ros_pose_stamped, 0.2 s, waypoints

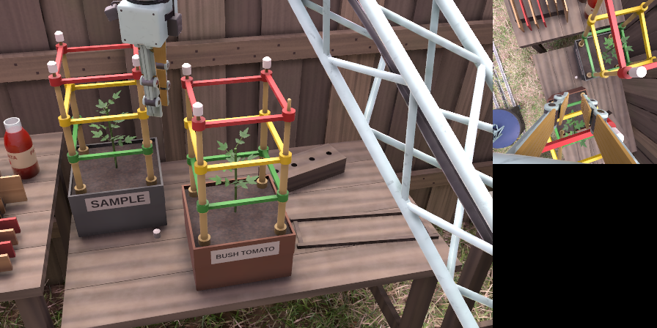R 790 -659 465, 5 -8 -100, 14 -99 8, 34. Base. Camera 289 210 1000, 26 -77 -58, -95 -33 1
pose: {position: {x: 0.7897, y: -0.6590, z: 0.4652}, orientation: {x: 0.996, y: 0.070, z: 0.024, w: 0.041}}
gripper: {position: 0.0340}
base: {forward: 0.0000, left: 0.0000, turn_left: 0.000}

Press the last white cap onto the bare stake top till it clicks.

pose: {position: {x: 0.8118, y: -0.6610, z: 0.3707}, orientation: {x: 0.995, y: -0.078, z: 0.038, w: 0.054}}
